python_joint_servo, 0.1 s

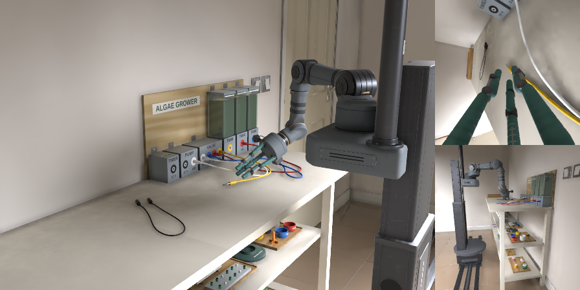R joints 67 -34 78 98 -79 -75 -125, 515 -89 904, 37 81 -45, 70 -56 -44, 29. Torso joints 866. Base. Camera -342 1322 1414, 55 -80 -24, -83 -56 -1
arm.servo_j([1.168, -0.593, 1.364, 1.708, -1.387, -1.309, -2.186])
arm.gripper.move(0.029)
torso.move(0.866)
base.move(0.000, 0.000, 0.000)

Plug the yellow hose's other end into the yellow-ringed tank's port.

arm.servo_j([1.140, -0.621, 1.398, 1.728, -1.294, -1.298, -2.249])
